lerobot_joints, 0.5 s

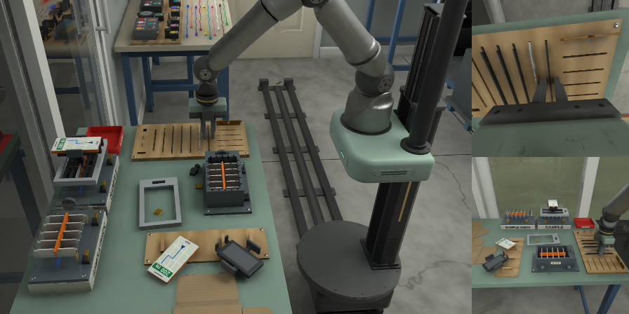R joints -18 35 -18 103 14 45 84, 555 43 877, 0 0 -100, -100 1 0, 16. Torso joints 488. Base. Camera 571 1276 1674, -7 -81 -58, -100 8 1
{"j1.pos": -18.4, "j2.pos": 34.7, "j3.pos": -17.6, "j4.pos": 102.8, "j5.pos": 13.8, "j6.pos": 44.7, "j7.pos": 84.3, "grip.pos": 14, "t1.pos": 488.0, "forward.pos": 0.0, "left.pos": 0.0, "turn_left.pos": 0.0}

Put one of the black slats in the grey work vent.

{"j1.pos": -18.4, "j2.pos": 34.7, "j3.pos": -17.6, "j4.pos": 102.8, "j5.pos": 13.8, "j6.pos": 44.7, "j7.pos": 84.3, "grip.pos": 0, "t1.pos": 488.0, "forward.pos": 0.0, "left.pos": 0.0, "turn_left.pos": 0.0}
